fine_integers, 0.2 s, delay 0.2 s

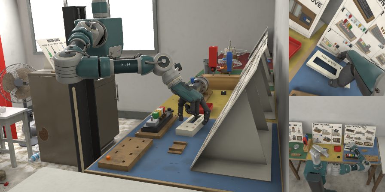R 578 -328 32, 0 1 -100, 99 -12 0, 71, tips 15 4 125, 24 90 126, 6 90 125, -10 41 66, -21 39 59. Camera 824 -1332 383, -38 89 -24, 92 38 -6
57825,-32797,3199,-23458,-20845,-85,7085,1540,398,12467,2373,8957,12568,628,9008,12514,-993,4054,6629,-2115,3914,5931

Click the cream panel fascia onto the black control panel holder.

57914,-32733,2193,-23536,-20737,-88,7115,1545,406,12469,2371,8974,12567,627,9040,12524,-1005,4041,6581,-2164,3921,5867
